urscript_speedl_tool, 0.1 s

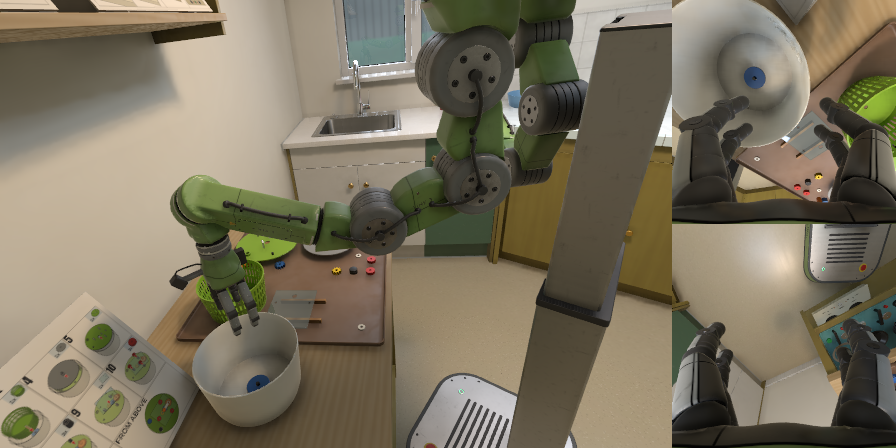R 399 509 1117, 0 100 0, -62 0 -78, 126, tips 18 -74 147, 18 74 147, -18 74 147, -18 -74 147. L -264 491 548, 0 100 0, -58 0 82, 78, tips 18 47 147, 18 -46 147, -18 -47 147, -18 47 147. Base. Camera 647, -6 49 87, 99 12 0

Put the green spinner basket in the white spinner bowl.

speedl(in_tool([-0.005, 0.002, 0.001, 0.00, 0.00, 0.00]), a=5) # right
rq_move(0) # right
set_thumb([0.000, 0.000, 0.000]) # right
set_index([0.000, 0.000, 0.000]) # right
set_middle([0.000, 0.000, 0.000]) # right
set_ring([0.000, 0.000, 0.000]) # right
speedl(in_tool([-0.058, 0.249, 0.014, 0.00, 0.00, 0.00]), a=5) # left
rq_move(48) # left
set_thumb([0.000, 0.013, 0.000]) # left
set_index([0.000, -0.012, 0.001]) # left
set_middle([0.000, -0.014, 0.001]) # left
set_ring([0.000, 0.000, 0.000]) # left
set_base([0.000, 0.000, 0.00])
